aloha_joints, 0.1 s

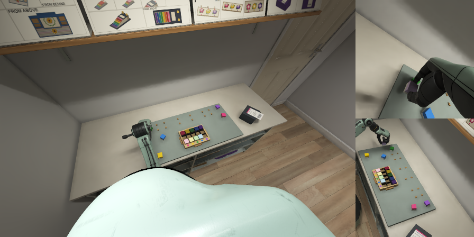R joints 2 5 119 -9 -87 11, 584 -33 96, 0 -1 -100, 96 -28 1, 13, tips 20 33 148, 21 79 150, 8 52 83, -13 49 74. Torso joints 654. Base. Camera 97 -34 826, 54 -28 -79, -46 -89 0
[0.042, 0.092, 2.070, -0.149, -1.524, 0.196, 0.12, 0.020, 0.033, 0.148, 0.021, 0.079, 0.150, 0.008, 0.052, 0.083, -0.013, 0.049, 0.074, 0.654, 0.000, 0.000, 0.000]

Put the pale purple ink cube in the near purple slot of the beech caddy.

[0.160, 0.067, 2.117, -0.066, -1.542, 0.083, 0.00, 0.021, 0.046, 0.146, 0.022, 0.066, 0.147, 0.008, 0.052, 0.079, -0.013, 0.050, 0.071, 0.654, 0.000, 0.000, 0.000]
